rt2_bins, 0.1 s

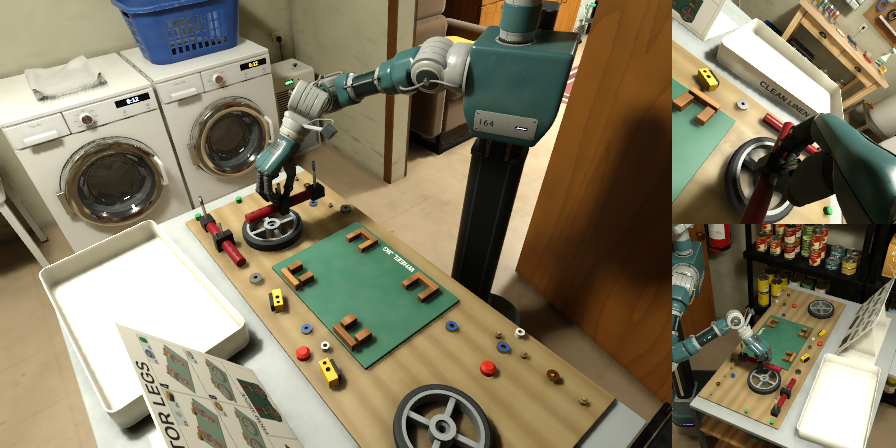R 421 -400 124, 3 -1 -100, 91 -42 3, 14, tips 15 33 124, 24 62 125, 6 62 125, -10 42 56, -22 42 51. Base. Camera 1060 118 703, -67 -39 -64, -47 88 -5

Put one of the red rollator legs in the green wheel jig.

0 131 138 128 128 128 128 254 128 128 128 128 128 128 128 128 128 128 128 128 128 128 128 128 128 128
